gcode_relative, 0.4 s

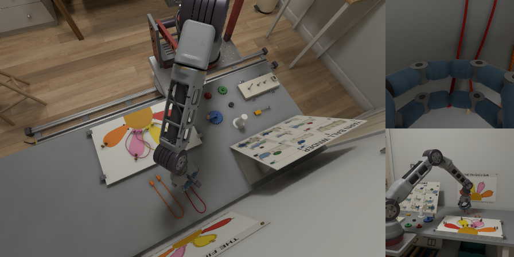R 872 -359 47, 30 15 -94, 45 -89 0, 0, tips 18 -5 131, 18 5 132, -18 6 131, -18 -7 131. Base. Camera 891 -418 790, -27 22 -94, 42 90 9

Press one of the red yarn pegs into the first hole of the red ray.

G91 G1 X-4.0 Y-11.0 Z85.7 A4.5 B-8.5 C2.2 S0.0
